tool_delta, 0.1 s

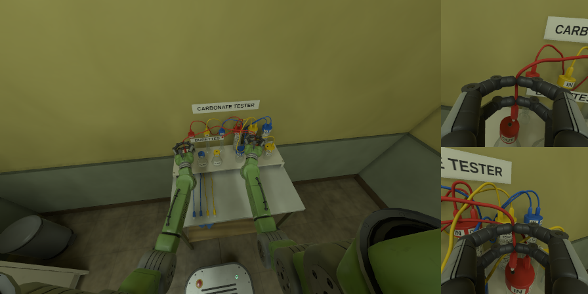R 206 595 637, 27 1 96, 96 -7 -26, 0, tips 19 -9 132, 18 6 132, -18 7 132, -18 -8 132. L -211 595 581, -23 1 97, 97 -6 23, 0, tips 18 10 132, 18 -5 132, -18 -5 132, -18 10 132. Base. Camera 830, 0 73 69, 100 0 0

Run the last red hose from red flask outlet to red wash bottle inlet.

R500500502500501501500t500505496i500489494m500489494r500511494 L500499500500501500500t500492495i500511493m500511494r500488494 B500500500
